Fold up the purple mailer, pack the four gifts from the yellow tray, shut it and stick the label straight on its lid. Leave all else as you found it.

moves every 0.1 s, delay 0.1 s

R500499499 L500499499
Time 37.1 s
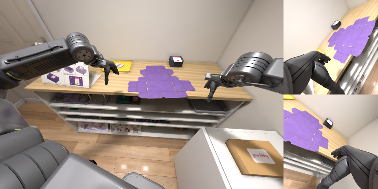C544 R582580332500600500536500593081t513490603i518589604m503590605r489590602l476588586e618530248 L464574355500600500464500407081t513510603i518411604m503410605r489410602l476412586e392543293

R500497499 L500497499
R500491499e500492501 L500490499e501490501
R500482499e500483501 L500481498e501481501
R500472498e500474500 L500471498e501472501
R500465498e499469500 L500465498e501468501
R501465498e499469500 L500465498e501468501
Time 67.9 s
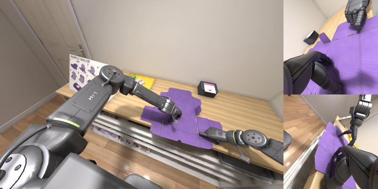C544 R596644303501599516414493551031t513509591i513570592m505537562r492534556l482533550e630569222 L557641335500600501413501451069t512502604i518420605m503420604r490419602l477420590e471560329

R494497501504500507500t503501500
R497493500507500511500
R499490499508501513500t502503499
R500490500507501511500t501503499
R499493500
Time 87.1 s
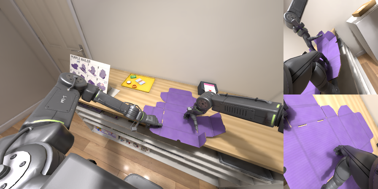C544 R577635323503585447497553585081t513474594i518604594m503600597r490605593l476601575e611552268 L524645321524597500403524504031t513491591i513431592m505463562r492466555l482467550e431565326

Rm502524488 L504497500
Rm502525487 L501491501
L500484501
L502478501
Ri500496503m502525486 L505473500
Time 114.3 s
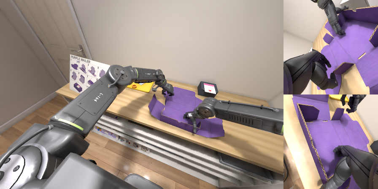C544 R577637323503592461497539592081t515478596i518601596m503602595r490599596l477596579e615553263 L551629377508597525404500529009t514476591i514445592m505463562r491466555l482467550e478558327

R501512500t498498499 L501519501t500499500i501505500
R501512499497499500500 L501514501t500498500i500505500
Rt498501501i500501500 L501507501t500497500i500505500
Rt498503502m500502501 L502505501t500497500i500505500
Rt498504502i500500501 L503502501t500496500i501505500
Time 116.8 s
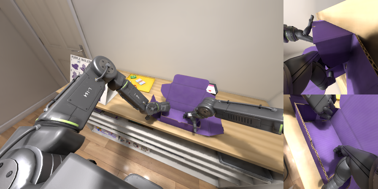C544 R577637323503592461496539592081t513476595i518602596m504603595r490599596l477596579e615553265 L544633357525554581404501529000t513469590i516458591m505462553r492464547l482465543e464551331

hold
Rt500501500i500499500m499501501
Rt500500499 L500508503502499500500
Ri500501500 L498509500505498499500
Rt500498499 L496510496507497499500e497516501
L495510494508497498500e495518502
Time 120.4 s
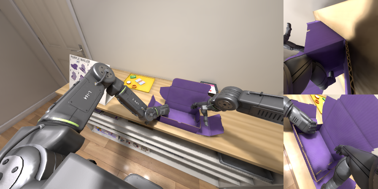C544 R583615322504597478492522597081t513475594i518605594m504603597r490604593l476600576e620542251 L542635353523545586403500525000t513469591i516458592m505462552r492464547l482465543e461557329

R552501489532469494500i500488508m500487507r500488507l500490508e525520432
R551504490532469494500t500504502i500488506m500487503r500487504l500491506e519523435
R546506491529472494500t500503502i500487505m500488502r500488502l500490506e513524445
R540508492525476495500t500505503i500488503m500489501r500490501l500491505e508524456
R537509494522480495500t500506503i500492501m500488500r500489500e505526466
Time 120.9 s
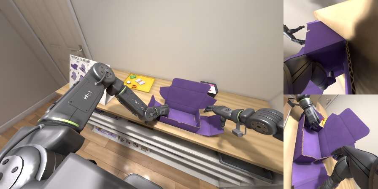C544 R601616320510597521454485588081t513485601i518586605m504584605r490584602l476584588e630550227 L542635353523545586403500525000t513469591i516458592m505462552r492464547l482465543e460558330

R535511495521481495500t500509503i500490500m500488500r500487500l501493503
R535513495521482495500t500513502i500489500m500489500r500488500l501490502
R536514495521481495500i500489500m500495500r500495500l500491502
R539515494523479495500t500511500i500495500m500497500r500497500l500496500
R545517494528475495500t500511500i500497500l500498500e492550495
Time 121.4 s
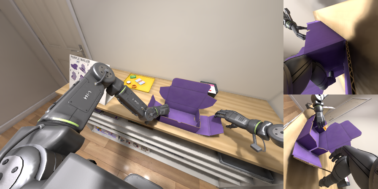C544 R615621319506588548433468567057t513500605i518570605m504569605r490570602l477571592e631563215 L542635354523545586403500525000t513469591i516458592m505462552r492464547l482465543e460557330

R543516494529476495500t500503500e490551503
R534513495524481497500t501511500i500492499m500496499l500499500e490543508
R521509496516488498500t500502500i500499500m499500500
Rt500504500i500501500
R502502499
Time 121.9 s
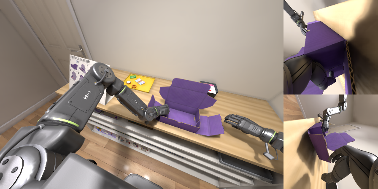C544 R628626318494570571417456536042t513511605i518565605m503567605r490568602l477570592e628578215 L542635353523545586403500525000t513469591i516458592m505462552r492464547l482465543e460557330

R500500500
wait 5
R498499501
hold
hold
R492510503501500501500e496512503
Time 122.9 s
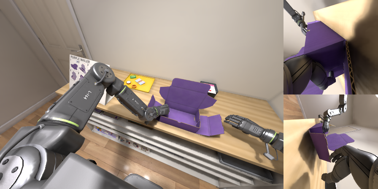C544 R629626318493569572417456534044t513511605i518567605m503568605r490568602l477570592e627580216 L542635354522545586403500525000t513469591i516458592m505462552r492464547l482465543e460557330

R486521505502500503500e491524505
R481531507502500505500e486534508
R478531508503500506500e483537508
R474513509503500508500m501500500e485532504
R469492511504500510500e488525499
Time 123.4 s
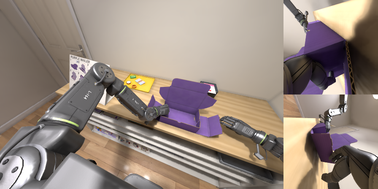C544 R624633320490567574419452533044t513511605i518567605m503568605r490568602l477570592e624588218 L542635354522546586403500525000t513469591i516458592m505462552r492464547l482465543e460557330

R466478513505500512500e489521497
R465473513506500513500e487522497
R463477514506500514500e484526500
R462482515505500513500e480530503
R460488515505500511500e477532506 Lt503480486
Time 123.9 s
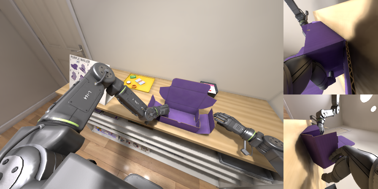C544 R612627325481560578427438530043t513511605i518567605m504568605r490568602l477570592e619597217 L542635353522546586403500525000t513469591i516458592m505462552r492464547l482465543e460557330

R459494516504500508500e475531508
R459500516e478526509
R461505515i501502500
R466509513500500500500
R473510511498500497500
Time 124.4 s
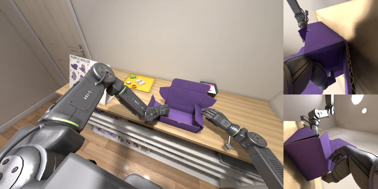C544 R597625331475554580434430527044t513511605i517568605m504568605r490568602l477570592e611608219 L542635353522546586403500525000t513469591i516458592m505462552r492464547l482465543e460557330

R479510508494500486500
R483509507489500474500
R486509505485500464500i501498501
R489510504484500460500
R492511502484500460500i500497500e531443525
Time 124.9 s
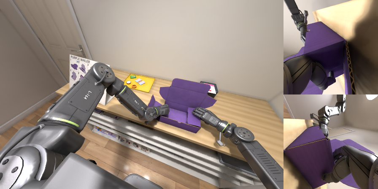C544 R589629334487565575421447532045t512511605i518570605m504568605r490568602l477570592e615604222 L542635354522546586403500525000t513469591i516458592m505462552r492464547l482465543e460557330

R494511501485500462500i500499500r500498500l500498500
R496510501487500467500t502508499i500498499m500498499r500495500l500495500
R498509501489501473500t502513498i500497499m500497499l500496500
R499506501493501482500t502513498i500495499
Rt501507499i500498500m500499500
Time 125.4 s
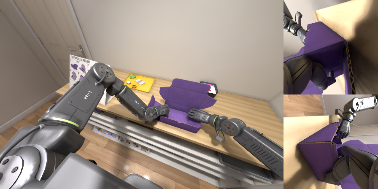C544 R588634334521576561407496537041t512513604i518567605m504566604r490565602l477566592e623588231 L542635353522546586403500525000t513469591i516458592m505462552r492464547l482465543e460557330

Rt501502500i500500501m500501501
Rt501500501i500502501
Rt501499500
Rt501499500m500501500
Rt500499500i500501500
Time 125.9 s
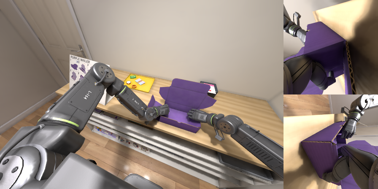C544 R588634334528576559407505537041t512514604i517568606m504566605r490564602l477565592e622587233 L542635354522546586403500525000t513469591i516458592m505462552r492464547l482465543e460557330

Rt500505500i500498500m500499500
R499502501500502501500
R500502500501502502500
R501502500501502503500
R503502499502501505500t501503500i500497500
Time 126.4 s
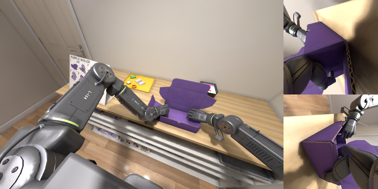C544 R588634334527576559408504538040t512514604i517568606m504566605r490564602l477565592e622587233 L542635354522546586403500525000t513469591i516458592m505462552r492464547l482465543e460557330

R504502499503501507500
R506502498504501508500
R506501498504501509500t501505499i500493499m500496499r500496500l500496500
R506500497504500509500
R507499497505500510500t501505499i500494499
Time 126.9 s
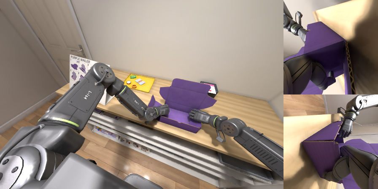C544 R590635333521576561408495539036t512517604i517567606m504565605r490563602l477564592e623587230 L542635353522546586403500525000t513469591i516458592m505462552r492464547l482465543e460557330

R507499497505500510500t501504500r500498500l500498500
R506499498504501508500m500498500r500498500l500498500
R505501498500500501500t500503500i500495499
R502502499496500491500t500504499i500493499m500496500r500498500l500498500
R501502499497500493500t500505499i500493500e504489506
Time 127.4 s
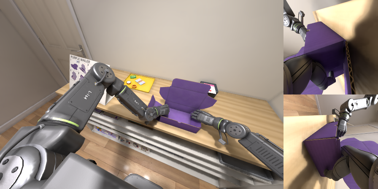C544 R591635333513575564409483538028t513523603i517565605m504562605r490559602l477560592e623588227 L542635353522546586403500525000t513469591i516458592m505462552r492464547l482465543e461557330

R502501498503500506500t500505499i500492500m500495500l500498500
R503500498505500513500t500505499i500492499m500495499r500498500l500498500
Rt500506498i500491498m500494499l500497500
Rt501508498i500490498m500493498
Ri500490498r500497499
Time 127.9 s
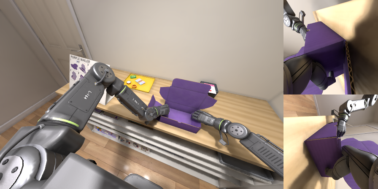C544 R592635332510575565410479537020t513528602i518562605m504560605r490558602l477557592e624588226 L542635353522546586403500525000t513469591i516458592m505462552r492464547l482465543e461557330

R502500500501501501500t502509498i500490498m500493498r500496499
Rt502510497i499489498m500492498l500499500
Rt502511496i499488498
Rt502513495i499487497m500491497r500496499l500499500
R500500500500500500500t503514495m500490497l500499500 L500500500500500500500
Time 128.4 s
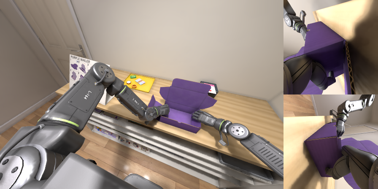C544 R592635332508574566410477537018t513529603i518560605m504559606r490558602l476555592e624588226 L542635353522546586403500525000t513469591i516458592m505462552r492464547l482465543e461557330

Rt503515494i500486496r500495499l500498500
Rt503516494m500490497
Rt503518493i499486496
Rt504519492m500490497r500495498l501498500
Rt504520491i499485496
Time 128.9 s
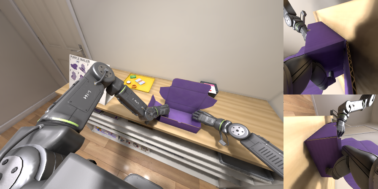C544 R592635332508575566410477537016t512529603i518559605m503558605r489557602l476554592e623588225 L542635353522547585403500525000t513469591i516458592m505462552r492464547l482465543e460557329

R501499499501501501500t505521491 L498501500502500500500
R503498498501501504500t505522490i500485496m501489496 L497503500503500499500
R503499498500501502500t505523489i500484495l500498499 L496504500504499499500e496512500
R502499499497501495500t505525488i499482494m500488495l500497499
R501500499496501489500
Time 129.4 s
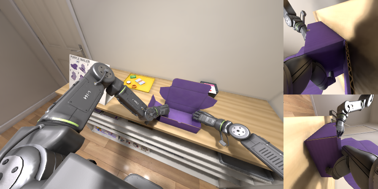C544 R592635332507574566411475537015t513530602i518558605m504558606r489557602l477554592e623589225 L542635353523546586403500525000t513469591i516458592m505462552r492464547l482465543e460558329

Rt505526487i499481494m500487495
R501499500498501494500 L498504499503500499500
R501499500t506526486i500480493m501486495r501495499
hold
hold
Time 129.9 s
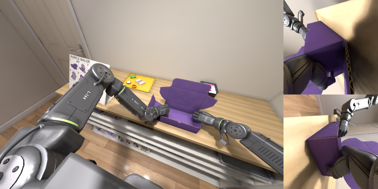C544 R592635332515576563409486538012t513532602i517557605m504557605r489556602l476553592e625585227 L542635353522545586403500525000t513469591i516458592m505462552r492464547l482465543e459558330

hold
R500502499497501493500t504523488i499483494m500488495r500495499
R499504500494501487500t504518492i499486496m500489496r500496499e502488511
R499505500492501483500t503513495i500488497m500491497
R499506500493501483500t504510497i500491498l500499500
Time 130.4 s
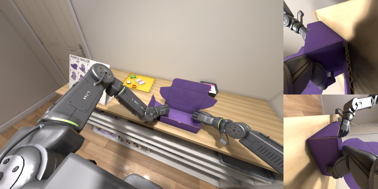C544 R592635332519576562408492539011t513532602i517556605m504556605r490555602l476553592e625583229 L542635353522546586403500525000t513469591i516458592m505462552r492464547l482465543e459558330

R500506500494501488500t503508498i500493499m500494498r500499500l501500500
Rt503507498i500494498
R501505500498501497500t503506498i500495499m500496499
Ri500496499
Rt503505498
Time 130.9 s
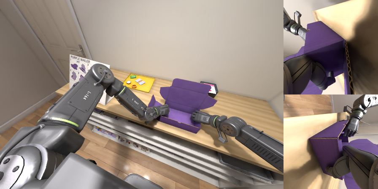C544 R593636332531576557408508539010t513532603i517555605m503554605r490553601l477552591e625581232 L542635353522546586403500525000t513469591i516458592m505462552r492464547l482465543e460559330

Rt502504499
Rt502507498i500494499
Rt503518492i500488496m500493497r500498500
R501504499t505527485i500483494m500490496r500497499l500499500
R501504499501500505500
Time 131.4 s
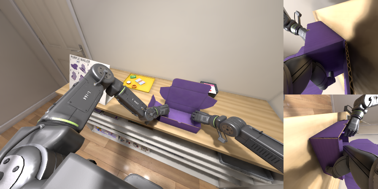C544 R593636332531576557409508540008t514533602i517554605m503553604r490553602l477552591e625582232 L542635353522546586403500525000t513469591i516458592m505462552r492464547l482465543e459559330

R501503499504500510500m501490496r500497499
R501503498506500516500t505525486i500484494m501489496
R501502498508500519500
R502501499509501520500i500485495r501496499l500499500
R502500499509501521500
